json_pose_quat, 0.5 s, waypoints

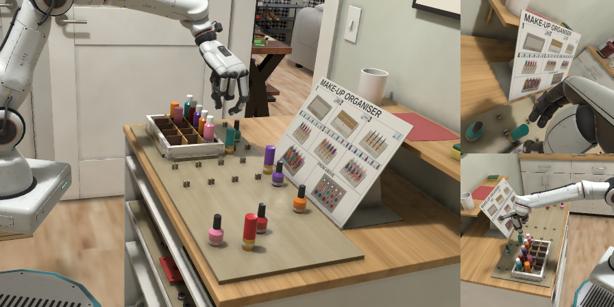R 628 284 162, -2 0 -100, 86 -51 -1, 34, tips 21 39 177, 34 94 178, 9 94 178, -14 57 93, -30 55 84. Camera 702 -1221 668, -3 92 -40, 99 7 8
{"arm": {"position": [0.628, 0.284, 0.162], "rotation": [0.004, -0.869, -0.495, 0.007], "gripper": 0.034, "thumb": [0.021, 0.039, 0.177], "index": [0.034, 0.094, 0.178], "middle": [0.009, 0.094, 0.178], "ring": [-0.014, 0.057, 0.093], "little": [-0.030, 0.055, 0.084]}}

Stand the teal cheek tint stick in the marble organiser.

{"arm": {"position": [0.648, 0.274, 0.119], "rotation": [0.002, -0.867, -0.499, 0.002]}}
